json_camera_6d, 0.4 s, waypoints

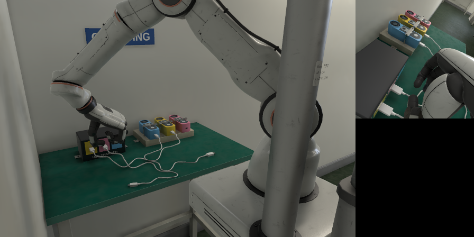R -260 101 937, -15 88 45, 84 -13 53, 8, tips 24 45 154, 25 88 157, 9 62 105, -14 57 94, -30 55 85. Base. Camera 460, -1 -95 -31
{"arm": {"position": [-0.260, 0.101, 0.937], "rotation": [-0.522, -0.455, 0.722, 0.840, -0.128, 0.527], "gripper": 0.008, "thumb": [0.024, 0.045, 0.154], "index": [0.025, 0.088, 0.157], "middle": [0.009, 0.062, 0.105], "ring": [-0.014, 0.057, 0.094], "little": [-0.030, 0.055, 0.085]}, "base": [0.000, 0.000, 0.000]}

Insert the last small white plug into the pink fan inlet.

{"arm": {"position": [-0.231, 0.100, 0.903], "rotation": [-0.686, -0.525, 0.504, 0.676, -0.201, 0.709], "gripper": 0.003, "thumb": [0.024, 0.048, 0.153], "index": [0.025, 0.085, 0.155], "middle": [0.009, 0.062, 0.103], "ring": [-0.014, 0.057, 0.092], "little": [-0.030, 0.055, 0.083]}, "base": [0.000, 0.000, 0.000]}
